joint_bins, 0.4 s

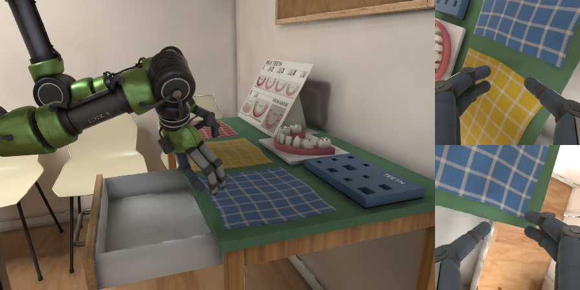R joints 8 -7 116 29 -106 61, 466 -237 859, 39 -15 -91, 35 -89 30, 44, tips 0 -31 146, 12 30 147, -12 30 146. L joints -15 4 104 25 -106 28, 537 34 875, 56 -26 -79, -82 -29 -49, 44, tips 0 31 145, 12 -30 146, -12 -30 147. Torso joints 642. Base. Camera 313 -864 1147, 26 92 -30, 96 -28 -4

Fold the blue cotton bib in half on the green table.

131 149 107 138 127 149 89 128 128 128 128 128 128 128 128 128 126 145 107 154 133 186 89 128 128 128 128 128 128 128 128 128 128 128 128 128
